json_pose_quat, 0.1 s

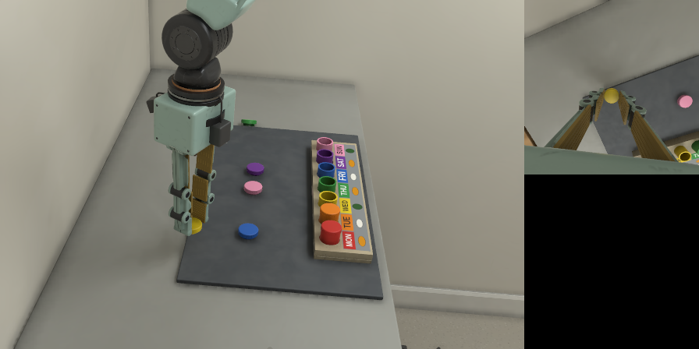R 719 204 80, 2 1 -100, 9 -100 -1, 37. Base. Camera 103 904 766, 47 -70 -54, -80 -59 7
{"arm": {"position": [0.719, 0.204, 0.080], "rotation": [0.006, -0.999, -0.044, -0.009], "gripper": 0.037}, "base": [0.000, 0.000, 0.000]}

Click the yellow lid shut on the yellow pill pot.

{"arm": {"position": [0.700, 0.166, 0.091], "rotation": [0.003, -0.999, 0.034, -0.001], "gripper": 0.026}}
